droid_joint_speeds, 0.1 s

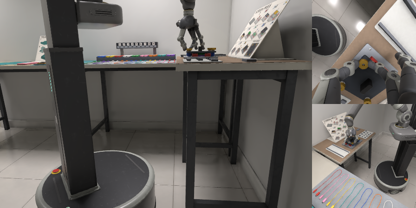R joints -5 39 -7 103 -4 44 -18, 610 -3 915, 1 0 -100, 100 1 1, 23, tips 0 -26 175, 30 95 176, 0 20 177, -30 95 176. Torso joints 814. Base. Camera -258 -996 909, 52 82 -26, 84 -54 -2

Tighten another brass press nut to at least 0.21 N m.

[0.00, -0.03, -0.01, 0.02, 0.03, 0.00, 0.05, 0.95, 0.000, 0.000, 0.000, 0.000, 0.000, 0.000, 0.000, 0.000, 0.000, 0.000, 0.000, 0.000, 0.000, 0.000, 0.000, 0.00]
